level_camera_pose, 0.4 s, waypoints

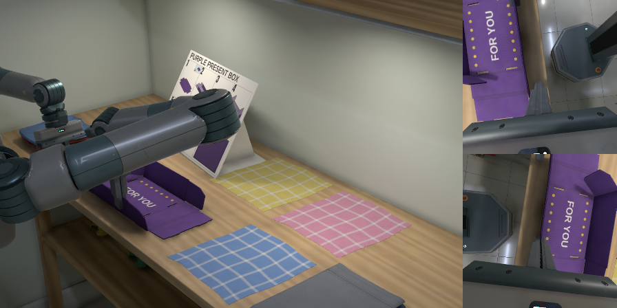R -319 914 1750, -3 96 28, 78 -15 61, 2. L -481 926 1907, 17 96 -21, -79 0 -62, 0. Base. Camera 1754, -1 41 91, 100 3 0
R420728687497596528578485561002 L380732727517596479421500438000 B500500500

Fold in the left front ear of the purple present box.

R420729687497596528578485561001 L380732727517596478421500438000
